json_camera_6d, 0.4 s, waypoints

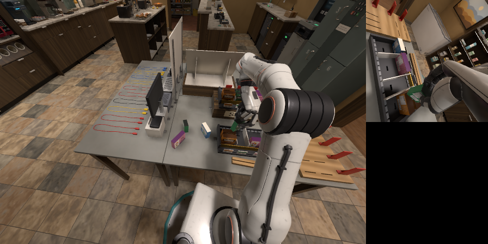R 321 -4 689, -26 70 66, 46 70 -55, 22, tips 22 45 177, 34 89 178, 9 89 178, -14 61 79, -31 59 73. Base. Camera 712, 0 -63 -77
{"arm": {"position": [0.321, -0.004, 0.689], "rotation": [0.850, -0.159, 0.503, 0.457, 0.697, -0.553], "gripper": 0.022, "thumb": [0.022, 0.045, 0.177], "index": [0.034, 0.089, 0.178], "middle": [0.009, 0.089, 0.178], "ring": [-0.014, 0.061, 0.079], "little": [-0.031, 0.059, 0.073]}, "base": [0.000, 0.000, 0.000]}

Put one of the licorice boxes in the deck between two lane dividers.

{"arm": {"position": [0.367, 0.036, 0.680], "rotation": [0.951, 0.239, 0.197, -0.063, 0.772, -0.632], "gripper": 0.008, "thumb": [0.024, 0.064, 0.170], "index": [0.032, 0.080, 0.175], "middle": [0.008, 0.079, 0.174], "ring": [-0.014, 0.061, 0.079], "little": [-0.031, 0.059, 0.073]}, "base": [0.000, 0.000, 0.000]}
